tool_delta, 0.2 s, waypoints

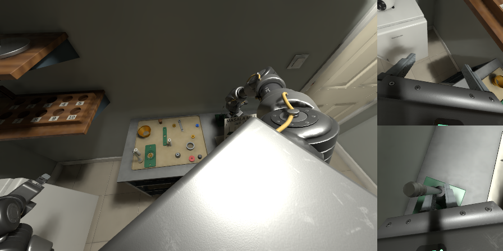R 380 754 653, 44 84 33, 59 1 -81, 20. L -546 475 67, -61 69 38, 54 0 84, 110. Base. Head -41 54. Camera 812, 0 81 59, 100 0 0

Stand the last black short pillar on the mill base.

R500500500500500500489 L500500500 B500500500
